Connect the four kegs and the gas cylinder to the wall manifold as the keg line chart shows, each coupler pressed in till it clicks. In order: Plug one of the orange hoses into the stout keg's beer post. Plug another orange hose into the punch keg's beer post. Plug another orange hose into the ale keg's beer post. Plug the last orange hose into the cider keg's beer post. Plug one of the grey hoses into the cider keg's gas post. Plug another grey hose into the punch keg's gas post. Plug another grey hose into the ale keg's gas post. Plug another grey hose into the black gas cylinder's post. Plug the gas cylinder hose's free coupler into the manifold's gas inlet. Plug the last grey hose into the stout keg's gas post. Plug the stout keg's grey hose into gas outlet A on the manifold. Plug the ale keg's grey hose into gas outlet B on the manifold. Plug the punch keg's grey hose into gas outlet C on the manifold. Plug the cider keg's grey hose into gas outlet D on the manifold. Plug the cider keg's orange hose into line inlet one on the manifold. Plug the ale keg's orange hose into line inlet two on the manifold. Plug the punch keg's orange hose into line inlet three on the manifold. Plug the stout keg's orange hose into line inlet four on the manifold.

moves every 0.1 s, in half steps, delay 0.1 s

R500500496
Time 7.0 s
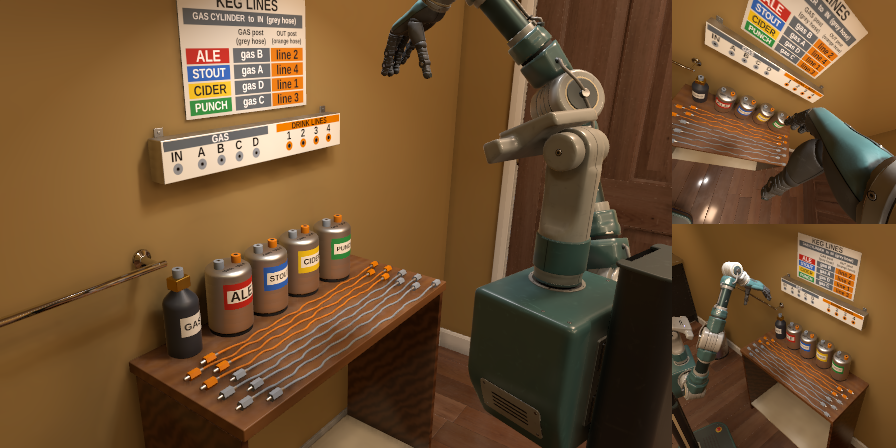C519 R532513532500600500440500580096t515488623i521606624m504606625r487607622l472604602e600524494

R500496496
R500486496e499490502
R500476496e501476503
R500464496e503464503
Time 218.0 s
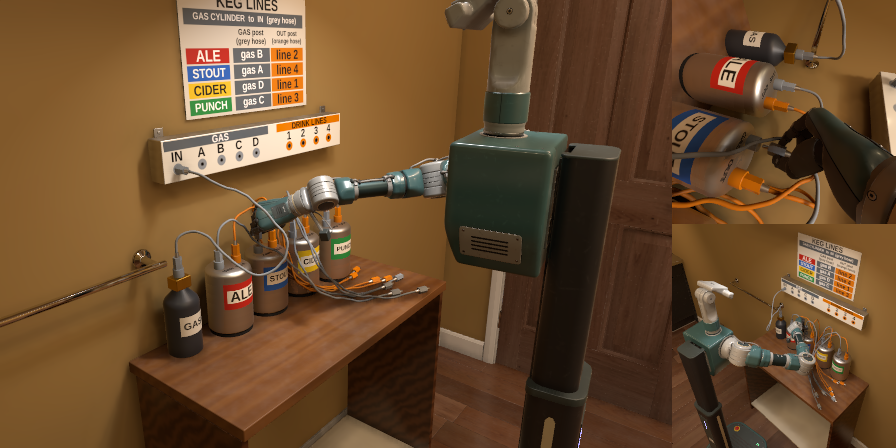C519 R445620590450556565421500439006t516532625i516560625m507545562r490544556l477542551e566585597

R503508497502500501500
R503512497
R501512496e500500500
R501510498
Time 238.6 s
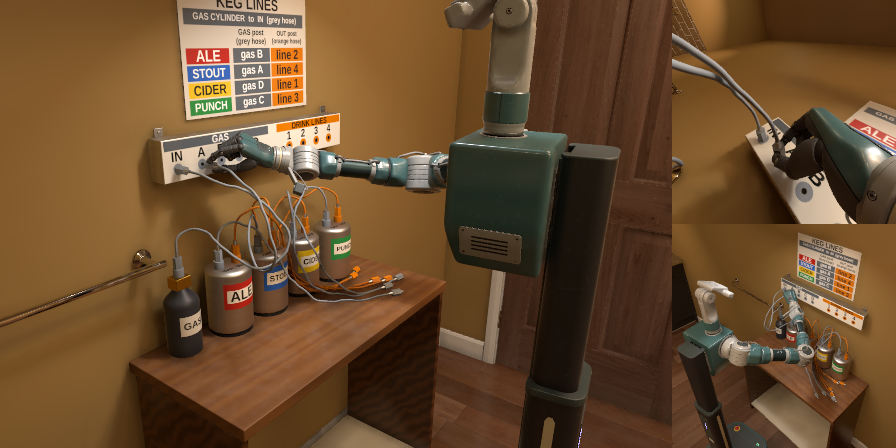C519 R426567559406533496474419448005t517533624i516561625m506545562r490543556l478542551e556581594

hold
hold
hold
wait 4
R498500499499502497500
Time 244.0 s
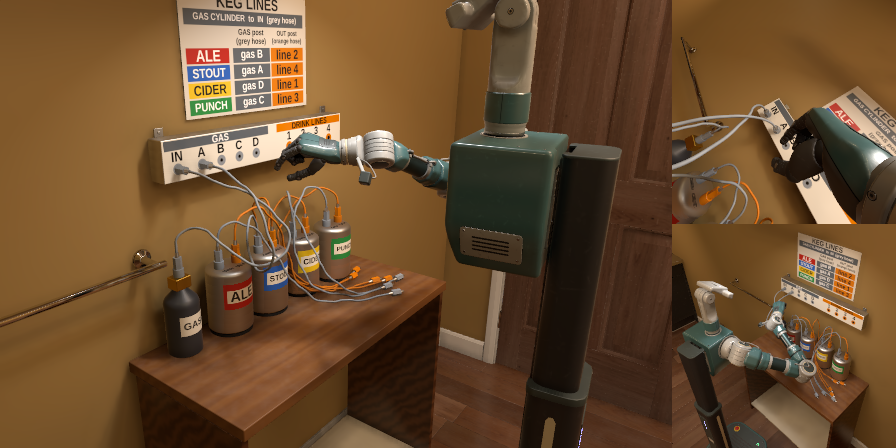C519 R469571555428562531431433472012t515527624i515566626m506543573r490540566l479539559e578586598

R543542556501528477500
R541544566500528478500
R544546569500528478500
R548546569500528478500
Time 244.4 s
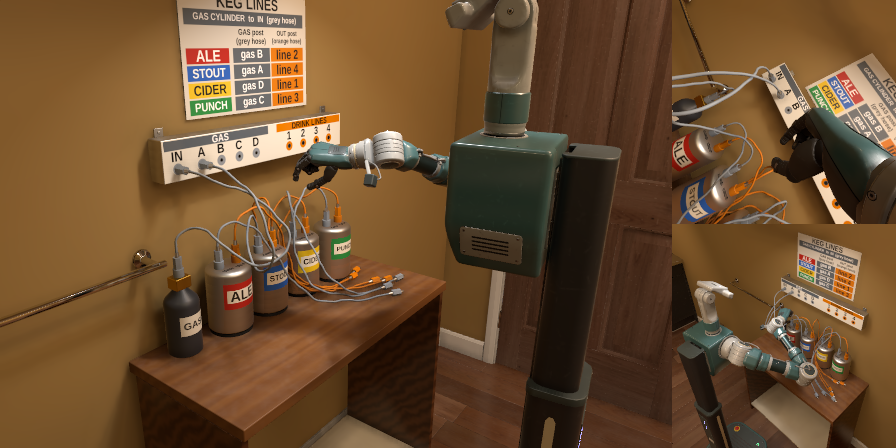C519 R479580568446572544417445488013t515527624i515566626m506543574r490540566l479539559e585584600

R551548567499528476500e549476507
R556548565500528478500e552472505
R561548563500528478500
R565548558500528478500
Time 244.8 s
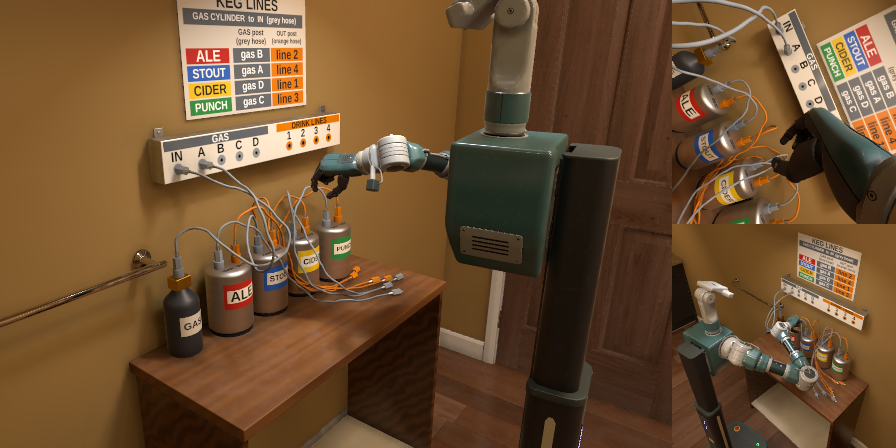C519 R490590583467579552409459505013t515527624i515566626m506543574r490540566l479539559e595580601

R566544556500526478500
R566548550499526480500
R567550544501526481500
R567558531501524481500
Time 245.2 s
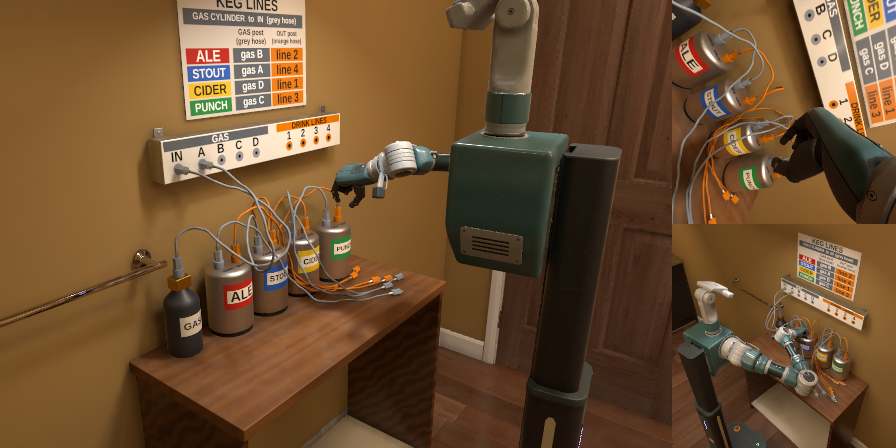C519 R505601595489583555407472523013t515527624i515566626m506543574r490540566l479539559e605575601

R565562521499524480500
R563568510499526480500
R562574501500526478500
R560576496500526478500
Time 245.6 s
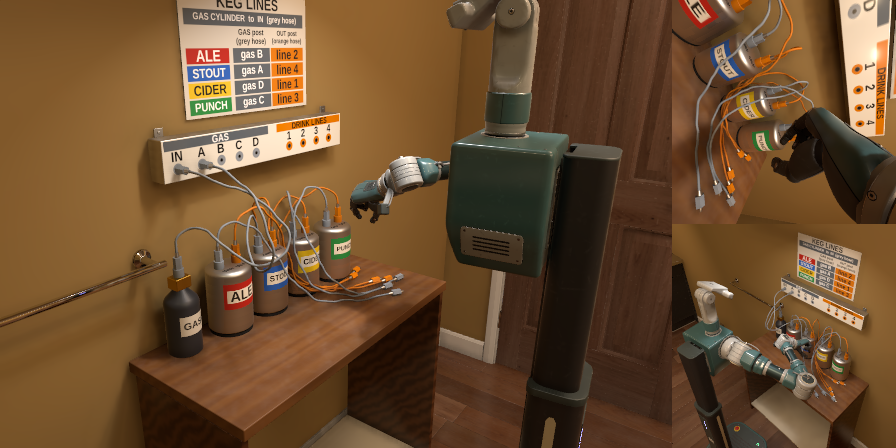C519 R519614599510583555409485539013t515527624i515566626m506543574r490540566l479539559e611574600

R559576498500528478500
R552578504500528478500
R545582511500528478500e488530493
R535588520500528478500e481534493
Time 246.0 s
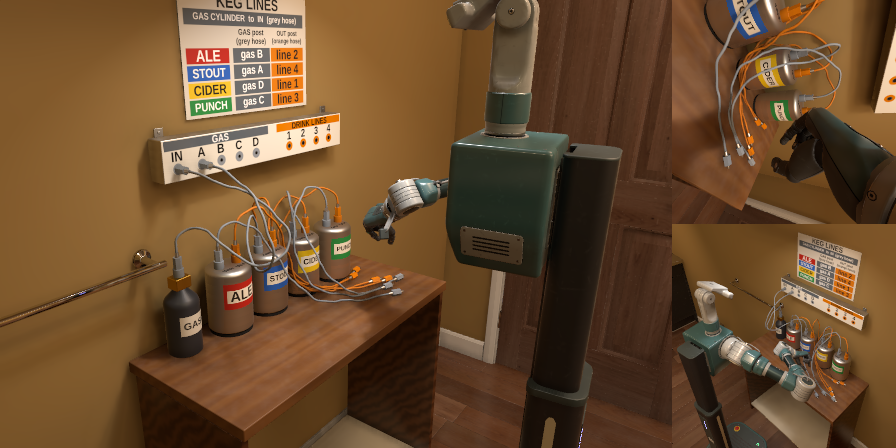C519 R531631600533580550417498556013t515527624i515566626m506543574r490540566l479539559e610580598

R528592528500528478500e476540490
R520594532500528478500e470546488
R515594534500526478500
R508590529500522483500
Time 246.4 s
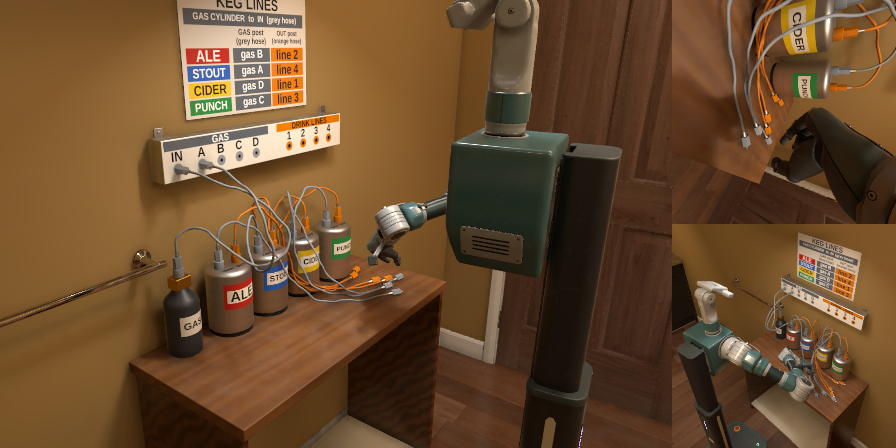C519 R537650606554573541431510572013t515527624i515566626m506543574r490540566l479539559e605588596

R503582525499518487500
R497566518500514489500
R493550512500510494500
R493532508
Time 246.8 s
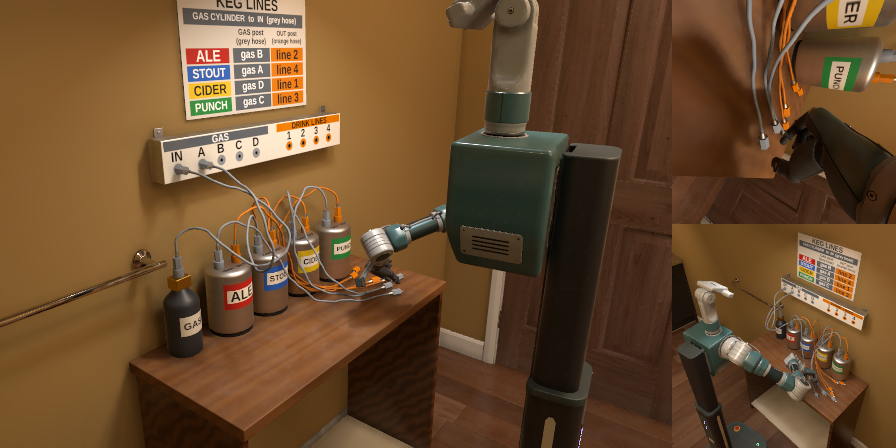C519 R538666611566567533442517580013t515527624i515566626m506543574r490540566l479539559e598598593

R496516505
R498506499
hold
hold
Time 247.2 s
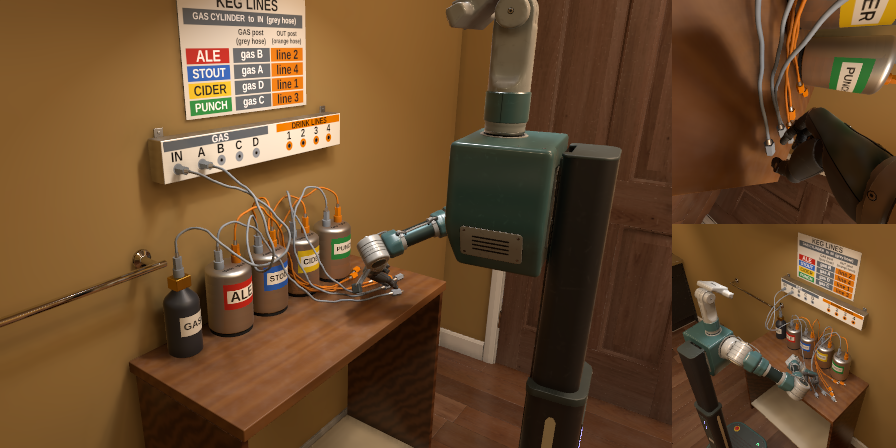C519 R537669612566567533443517580013t515527624i515566626m506543574r490540566l479539559e595601591

hold
hold
hold
R500498500
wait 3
R509504504
R515510510
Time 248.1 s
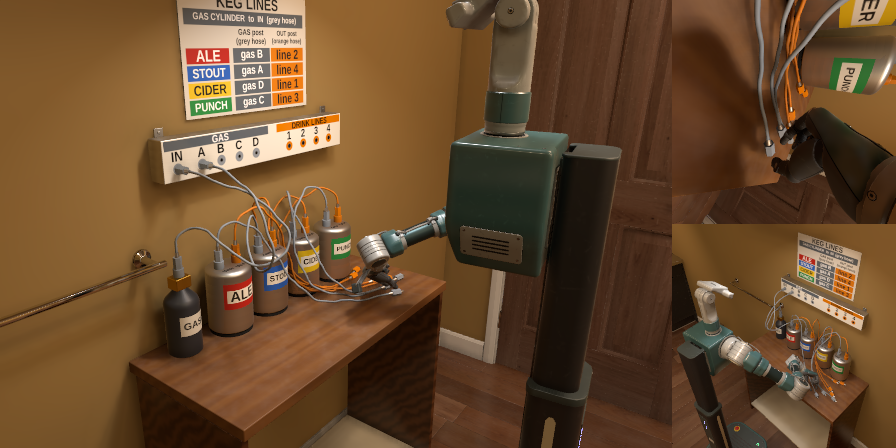C519 R537669612566568533443517580013t515527624i515566626m506543574r490540566l479539559e595601591

R521520517
R521528517500498500500
R516532508
R508530501
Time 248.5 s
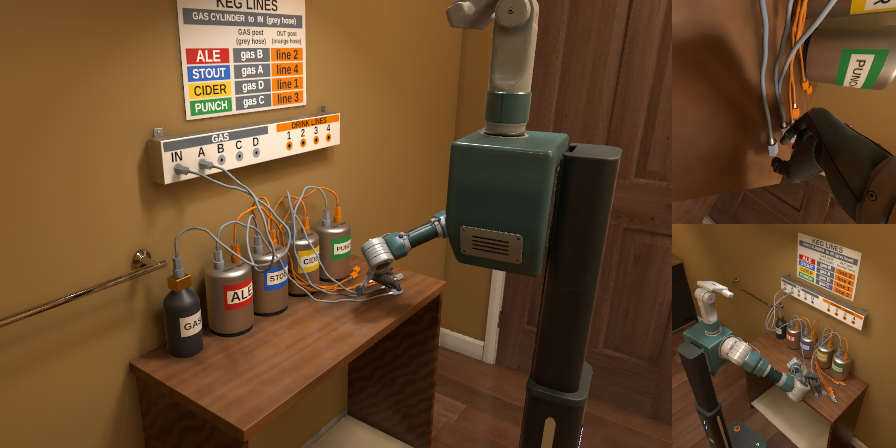C519 R541673615566567533443517580013t515527624i515566626m506543574r490540566l479539559e598600591

R504524495
R502516494
Ri500501500
hold
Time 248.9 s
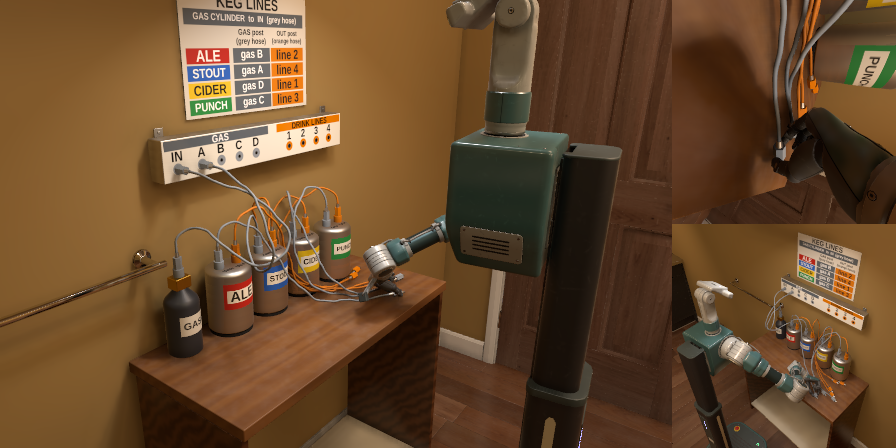C519 R541677616566567534442516580012t515527624i515565625m506543574r490540566l479539559e597602590

hold
Rt500504500i501496500
hold
Rt500504500i501496500
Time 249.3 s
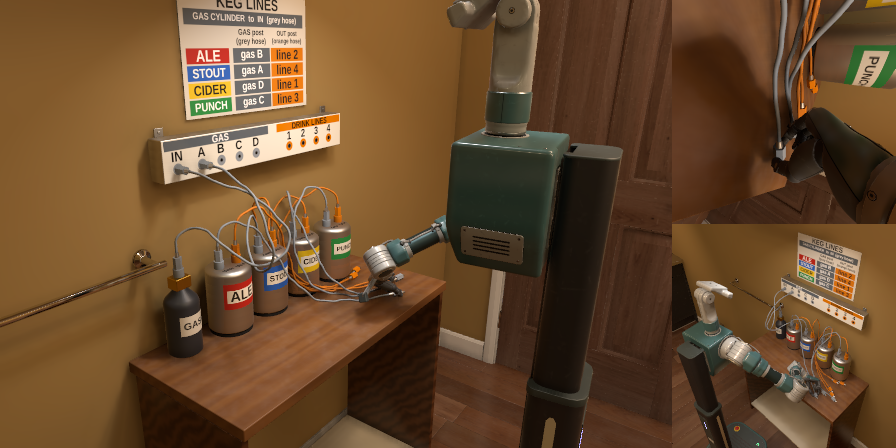C519 R541677616566567534442516580011t515528624i515565625m506544575r490540566l479539559e597602590

R505510493t500504500i501495500
Rt500501500i500498500
Rt501516495i503483494m500500498r500500498l500500499
Rt503531487i506469486m500500497r500500497l501500497
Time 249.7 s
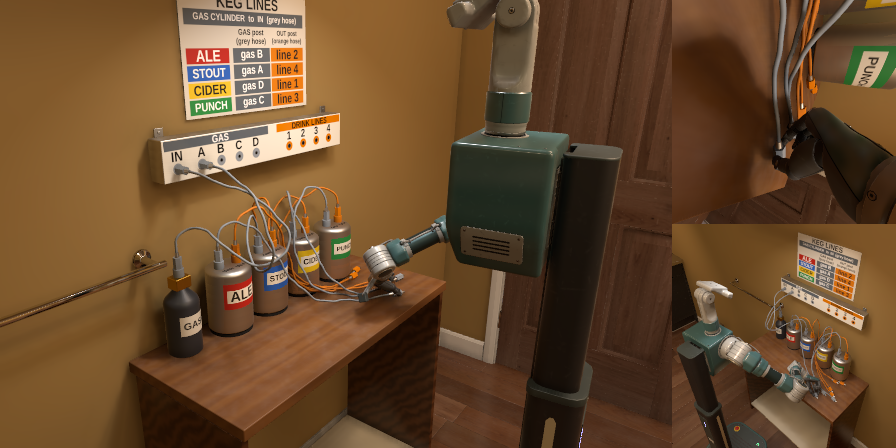C519 R541677616566567534442516580008t515530625i515564626m506544575r490540566l479539559e597602590

Rt506539479i509460477m500500497
Rm500500497r500500497l501501497
Ri508461478m500500497r500500497
R504508491t505536481m500500497l500500498
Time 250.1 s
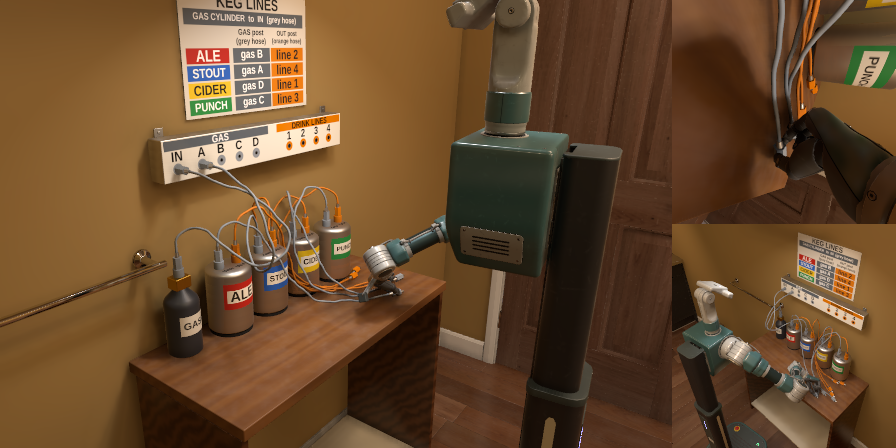C519 R541677616566567534442516580003t515535623i515562625m506544571r490540563l479539556e597602590

R504506491m500500497r500500497l500500498
R504498491m500500497l500500498
R502486490
R497468490500498500500i509460477m500500497r500501497l500501498
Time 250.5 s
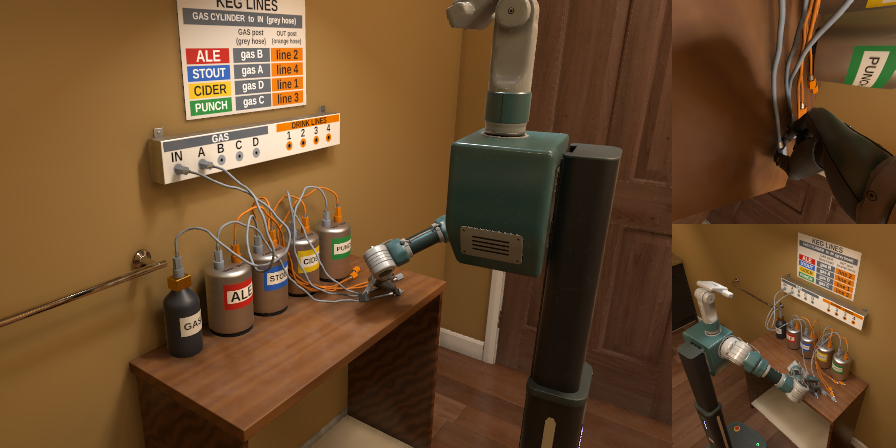C519 R541677616566567534442516580003t515535623i515562625m507544567r491540559l479540554e598602590

R492448488501496503500t504530486i506466483m500500497e509472516
R485434483499490508500t503523491i505473488m500500497l500501498
R480424481499486513500t502515495i503480493m500500497r499501498
R475418475499480514500t502516494m500501498l500501499
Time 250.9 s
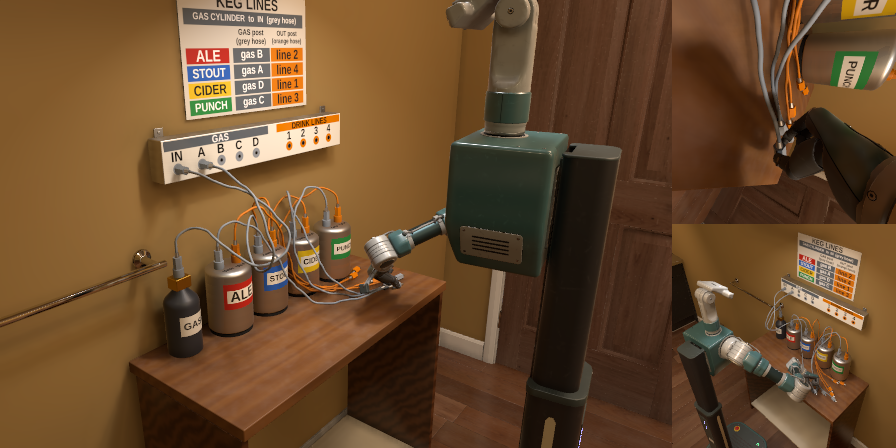C519 R540668614563569536439515578004t515534624i516561625m507544564r491541557l479541551e600597593

R471414471499474519500t502522491i504478491r499501499
R465412469500472522500t503527489i505474489r500502500
R464410471499470523500t504531486i506471486
R464410471499470523500t503530487i505472487
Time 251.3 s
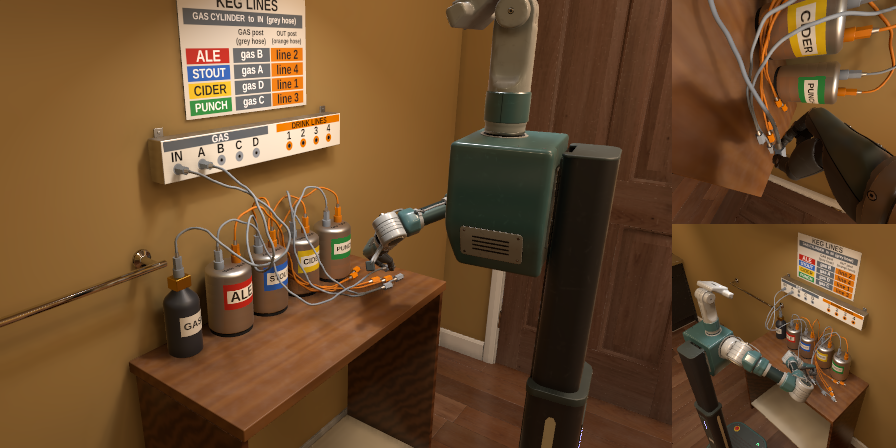C519 R533651609546576545425507566005t516533624i516560625m507545562r490542556l478542550e605589596

R465412469499470523500i506471486
R463414468499470523500i505472487
R461414469499470523500t504531486i505471486
R456418470499470525500t503530487i505472487
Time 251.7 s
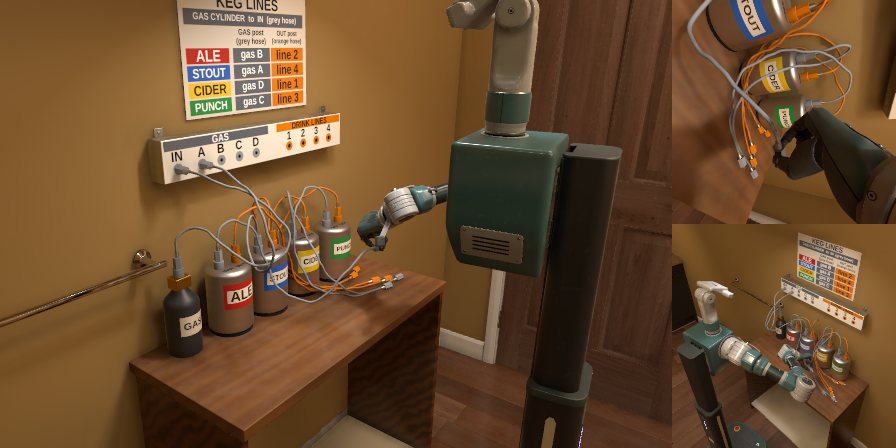C519 R525633603522582552413493548005t516533624i516560625m507545562r490543556l478542550e611580598

R452422468499470525500t504531486i505471486
R447430466499470523500t503527489i504475489
R439436463499470523500t504531486i505472486
R434438461499470525500t504530487i505473487
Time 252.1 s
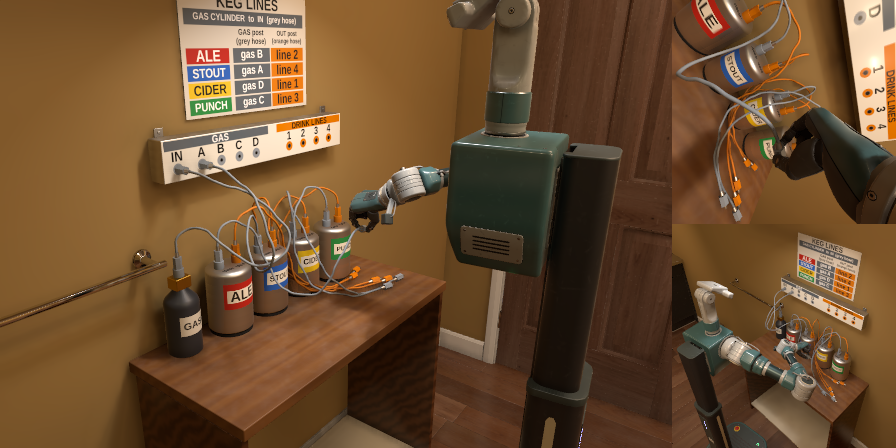C519 R514617597497584554407478529005t516532624i516560625m507545562r490543556l478542550e614573599

R435440457499470525500t504531486i505472486e490494504
R439440454499470525500t505535483i507468483e490496504
R440440450499468523500t505538480i507465480e490502504
R443440447499468523500t506540479i508464479m500500501e486504503
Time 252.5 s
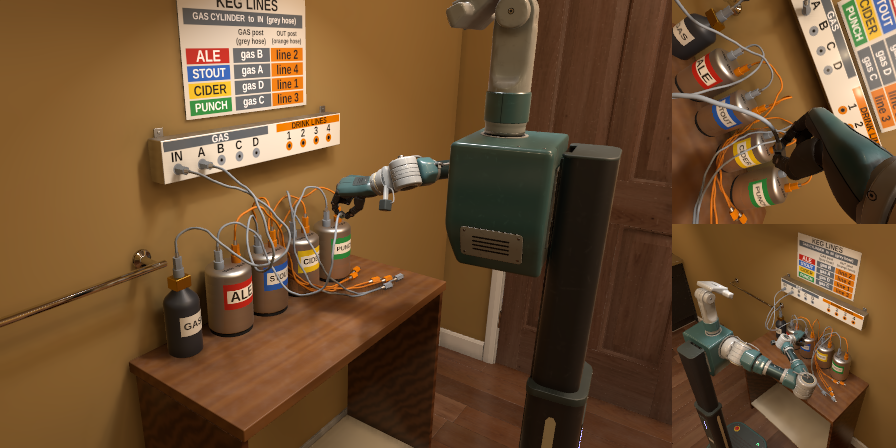C519 R499605589471582550408462509005t516533624i516560625m507545562r490543556l478542550e611574600

R446440446499470525500e483504504
R449438443500470526500
R449438443500470526500
R449440445499470525500
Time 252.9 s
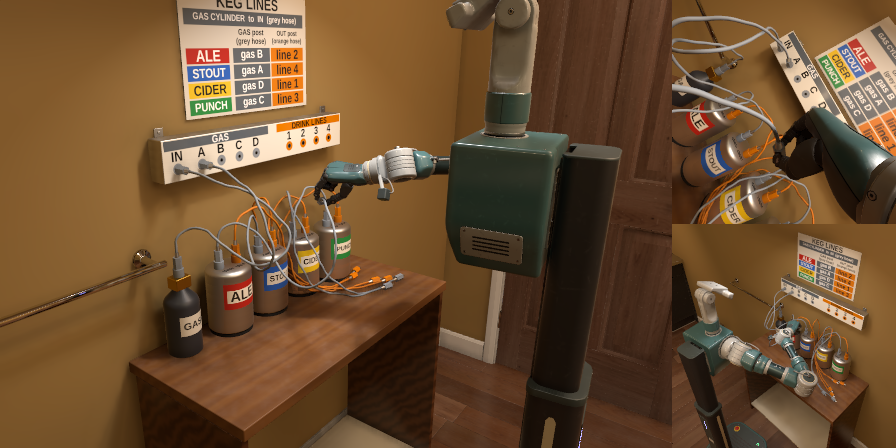C519 R487592578448575541416447490004t516533624i516560625m507545563r490543556l478542550e606576601

R444442450499470523500
R438446456499468523500
R431448462499468525500
R426456471499470525500
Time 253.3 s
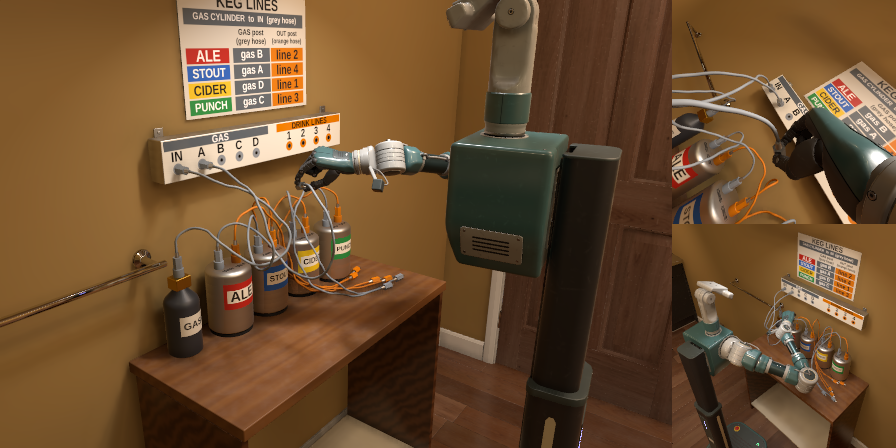C519 R475580568429565527430434473004t516533624i516560625m507545563r490543556l478542550e597579601

R422462480499470525500
R418468491499470523500
R418472502499472523500
R423480510499476519500
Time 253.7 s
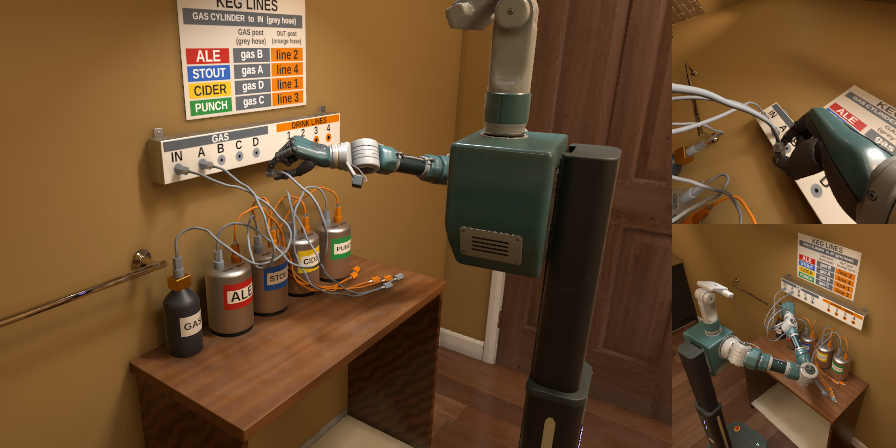C519 R458571563415551509450423460004t516533624i516560625m507545563r490543556l478542550e585582601

R429486517499482514500
R443490520500488511500
R456494519500492506500
R472496517
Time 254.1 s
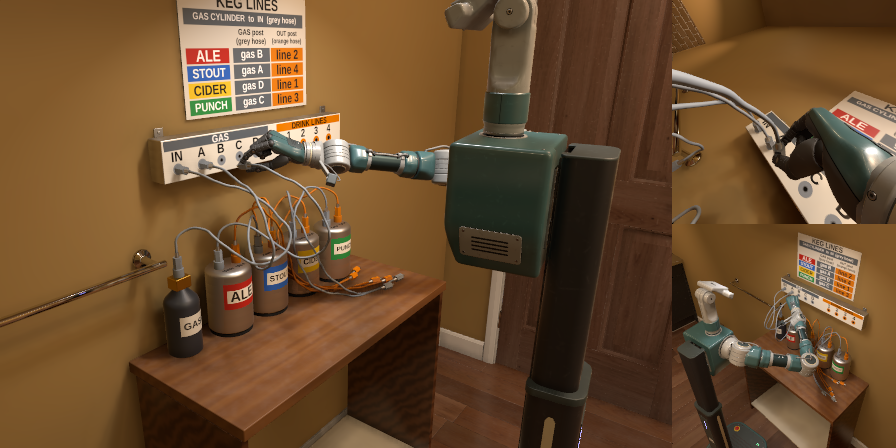C519 R443568566409542497464418454004t516533624i516559625m507545563r490543556l478542550e573577601

R483498510501500503500t504537481i507467482
R492500503t503530486i505473487m500501499r500500499
Rt502523491i503481492m500501498l500501499
Rt502519493i503484494m500500499
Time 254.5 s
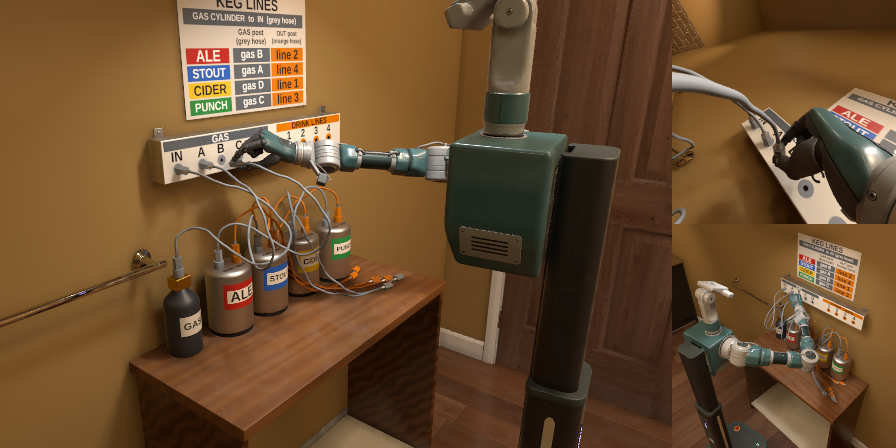C519 R438568569408540495466418454005t516533624i516560625m507545562r490543556l478542550e570575600

Rl500500501
Ri503483494m500500501l500499501
hold
hold
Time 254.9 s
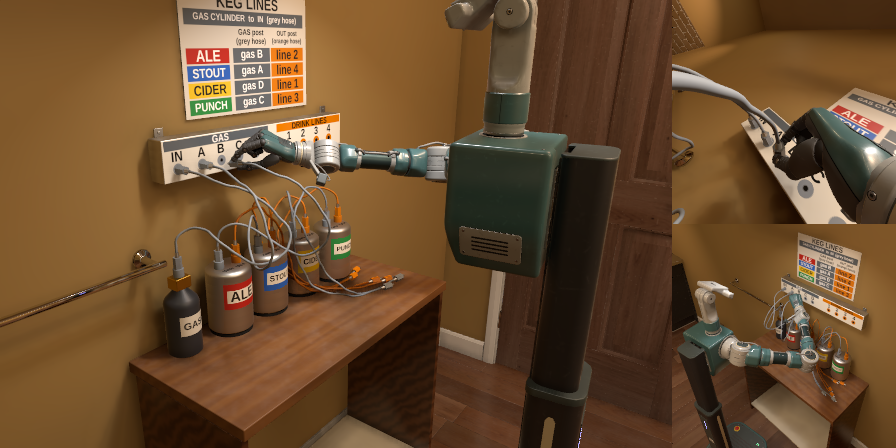C519 R438568569408540496466418454005t516532624i517560625m507545562r490543555l478542550e569575600

R500500496
hold
hold
hold
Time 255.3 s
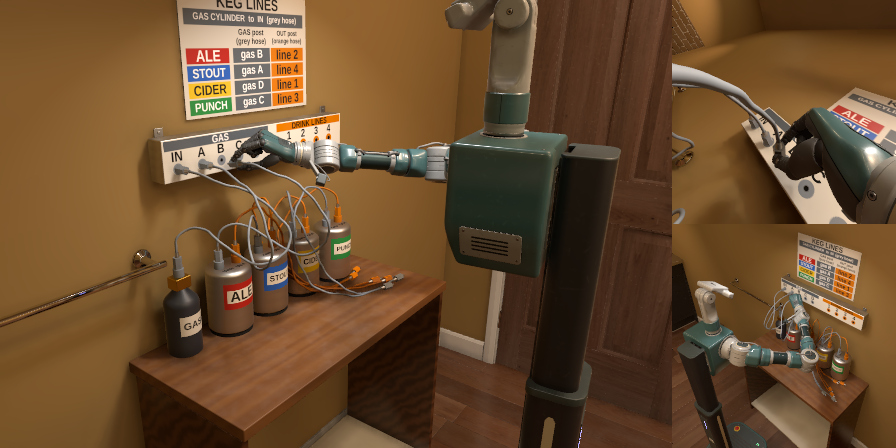C519 R438568569408540496466418454005t516532624i516560625m507546562r490543555l478542551e569576600

hold
hold
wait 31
R499498497501500503500
R496498499504500506500
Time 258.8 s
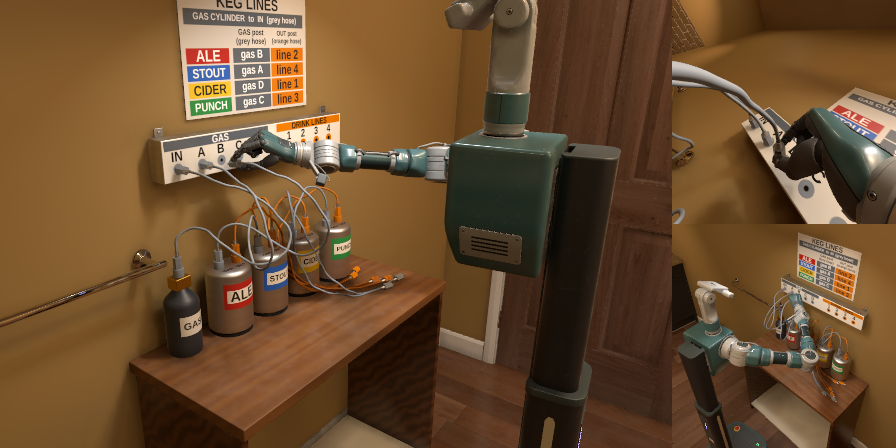C519 R438568569408540496466418454005t516533624i516561625m507546562r490543555l478542551e569576600

R491498501509500510500
R490498503510500513500
R491498501510500513500
R494500500507500509500t502521492i503481492r500500501l501500500
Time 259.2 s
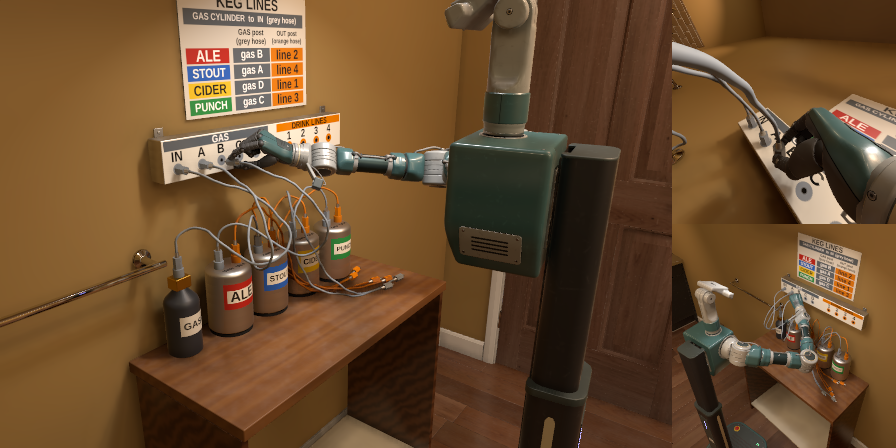C519 R436567570406533497473418449005t516533624i516561625m507546562r490543555l478542551e568578599

Rt502519493i503483493
Ri503483494
R501498496
hold
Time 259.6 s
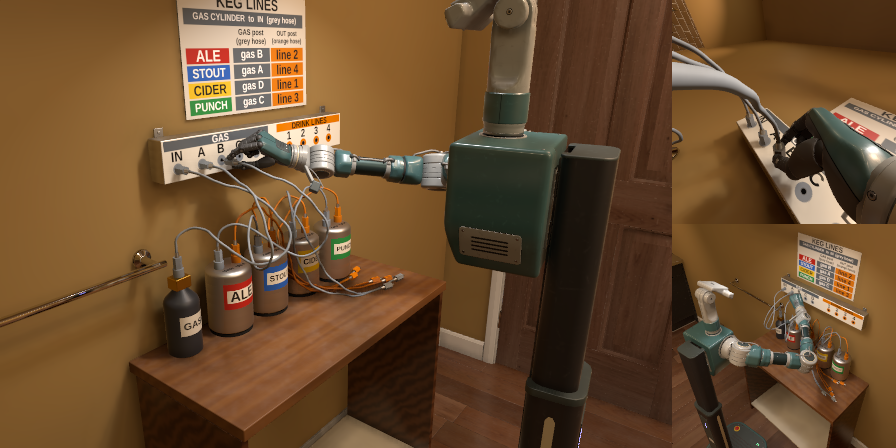C519 R435567571405530498475419447005t516533624i516561625m507546562r490543556l478542551e567580598

hold
hold
hold
hold
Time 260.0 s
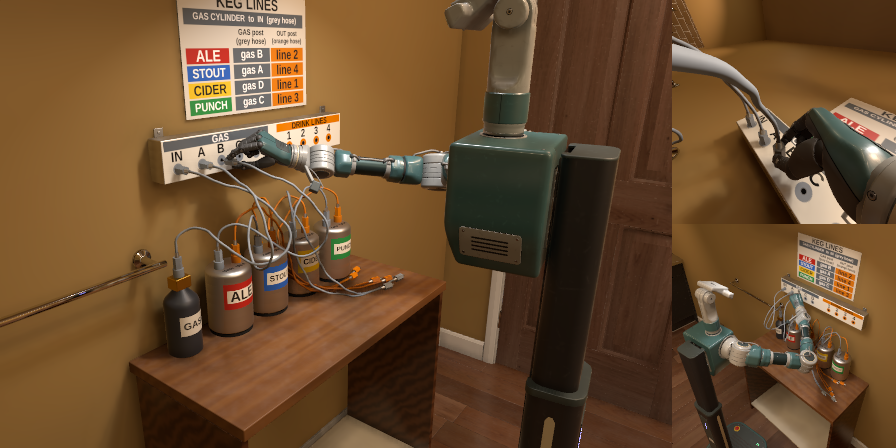C519 R435567571405531498475419447005t516533624i516561625m507546562r490543556l478542551e567580598

hold
hold
hold
hold
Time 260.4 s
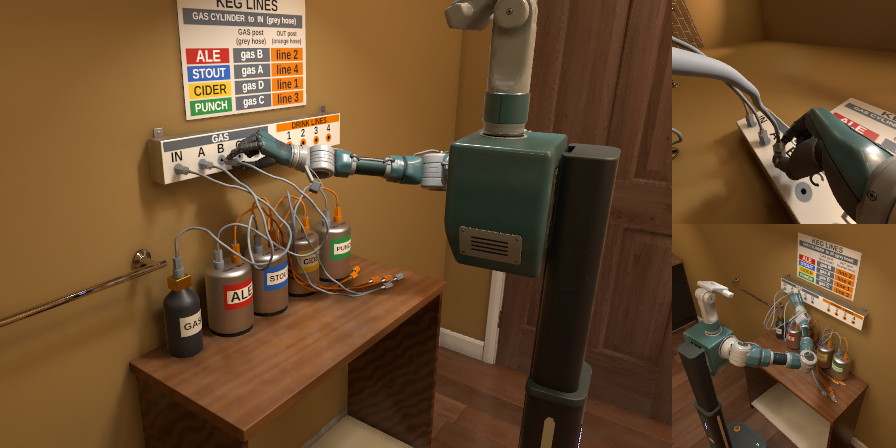C519 R435567571405531498475419447005t516533624i516561625m507546562r490543556l478542551e567580598

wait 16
R498500499501502503500
R495500502503504503500
R492500503
R490498503
R492498503
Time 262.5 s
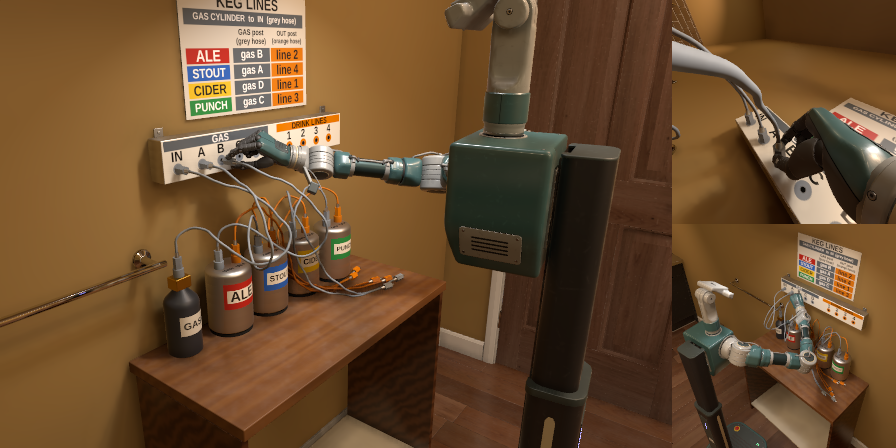C519 R434567572404529500475419447005t516533624i516561625m507546562r490543556l478542551e566582598

R494500504
R493500506t502521492i503480492
R491502505t502525490i504476490
Rt503528488i505472488
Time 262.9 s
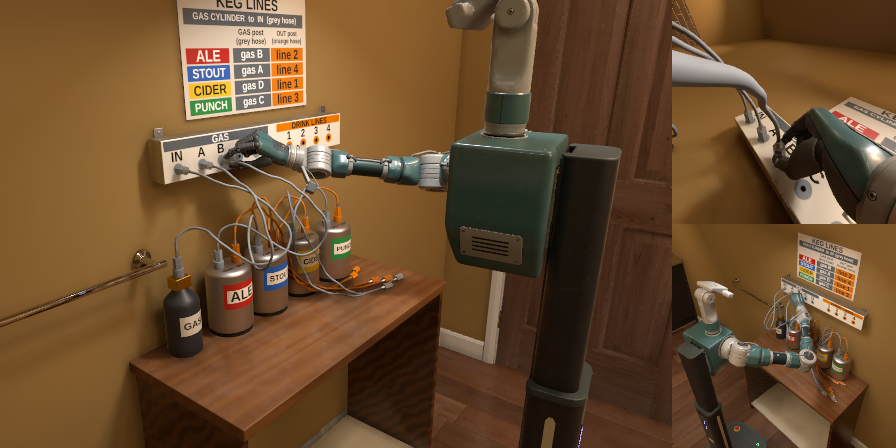C519 R433567573404529500476419447005t517533624i516561625m507546562r490543556l478542551e565581598

R495502502t503532485i506469485
Rt504536482i507466482
Rt504539479i508463478
hold
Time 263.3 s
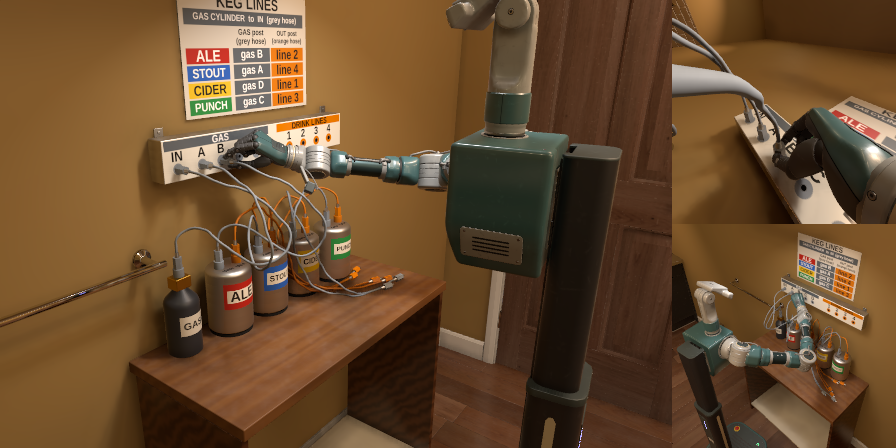C519 R432567573404529500476419447004t517534624i516560625m507546562r490543556l478542551e564581597

hold
hold
R494502504
R490504509
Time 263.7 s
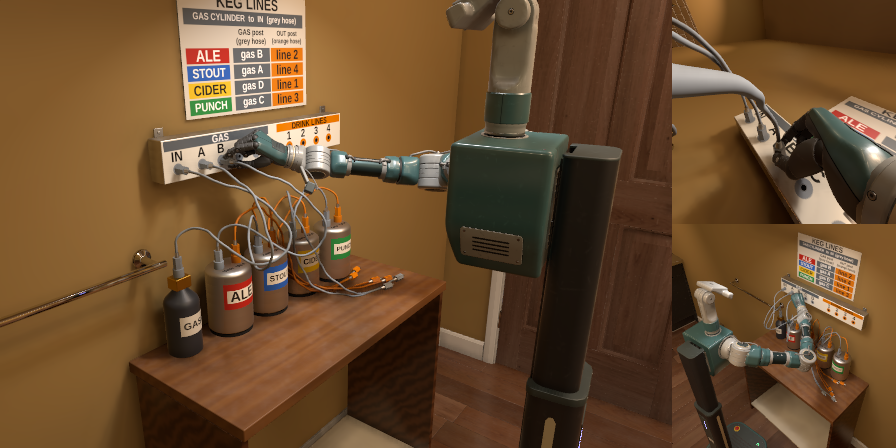C519 R432567573404529500476419447004t517534623i516560625m507546562r490543556l478542551e564581597

R487504512
R486506514
R483506517
R482508519
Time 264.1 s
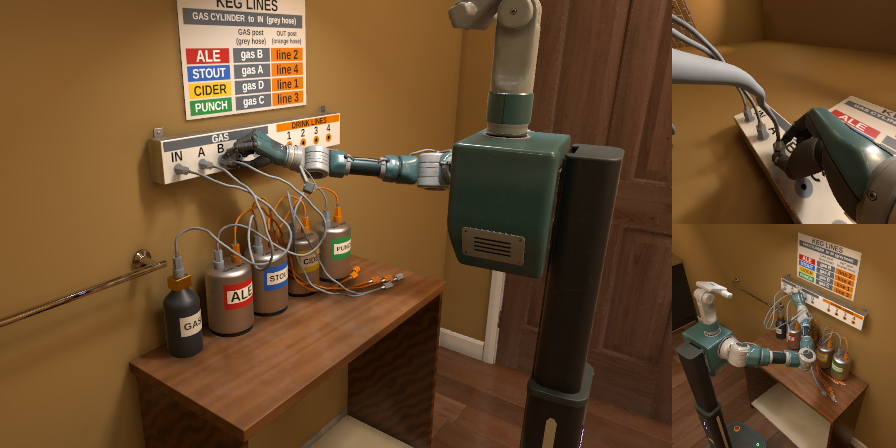C519 R431567574404529499476419446004t518534623i516560625m507546562r490543556l478542551e563580597

R483508515
hold
hold
hold
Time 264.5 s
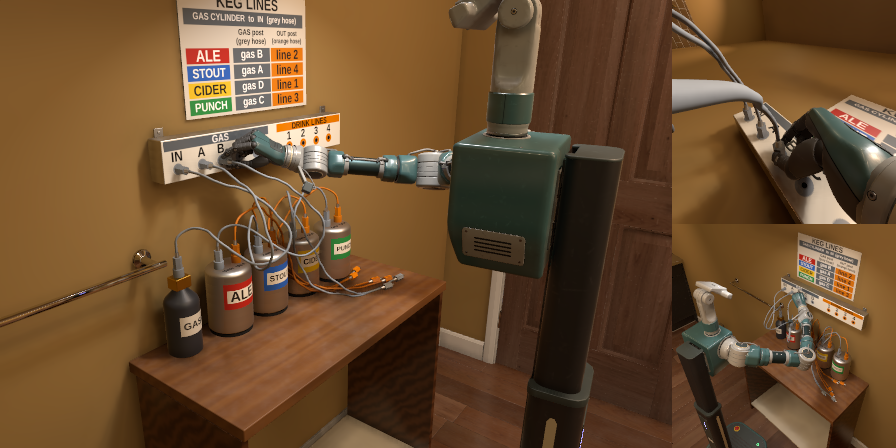C519 R431567574404528499477419446004t518534623i516560625m507546562r490543556l478542551e562580597

Rt502536482i507464480
R489506511t500518493i503481493
R490506509t500499500i499500500
R493504506i500501500
R497500501t499498500i500501500
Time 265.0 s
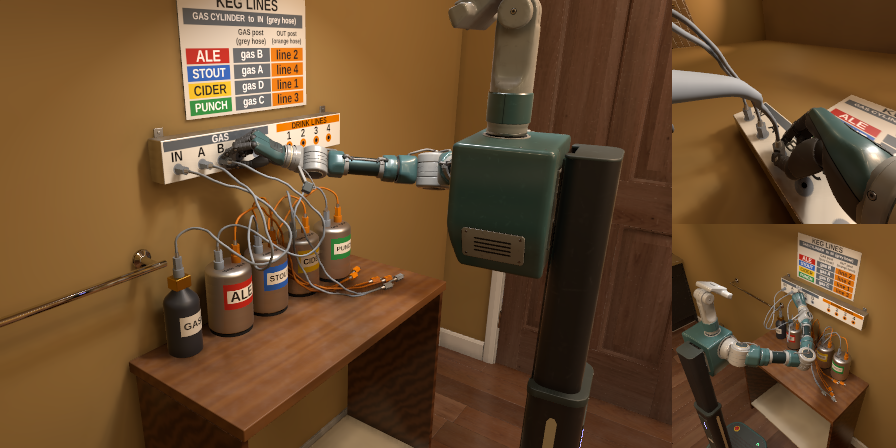C519 R431567574404529499476419446005t519534623i516562625m507546562r490543556l478542551e562580597

R503496493t499497500i500500499
R508494490t499496500i500501499
R513494490
R518492492
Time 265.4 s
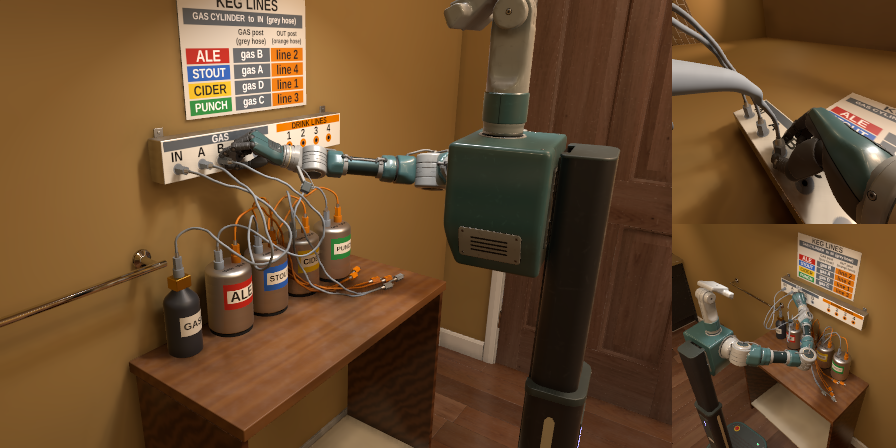C519 R430567575404529500475419447009t518531623i515565625m507546562r490543556l478542551e563580597

R524492492t499498501m500499505r500498503l500498504
R534492490t498498501i500500501m500499506r500499503l500499503
R547492484m500498508r500498506l501498506
R559494476t498499500i500500501l500499503
